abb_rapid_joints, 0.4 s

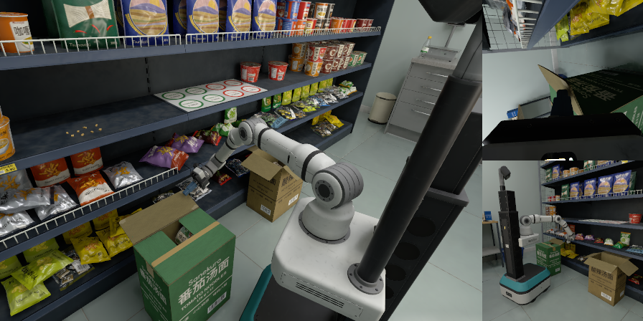R joints 28 85 59 66 77 -53, 691 -117 509, 26 87 -42, -13 -40 -91, 0. Torso joints 310. Base. Camera 70 710 1330, 33 -79 -52, -90 -43 8
MoveAbsJ [28.4,84.8,58.9,65.8,76.5,-53.0], vmax, fine, tool0;
g_MoveTo 0.0;
Set_torso [310.2];
Set_base [0.0,0.0,0.0];

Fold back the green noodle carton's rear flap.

MoveAbsJ [28.4,97.6,42.6,65.6,77.6,-49.9], vmax, fine, tool0;
g_MoveTo 0.4;
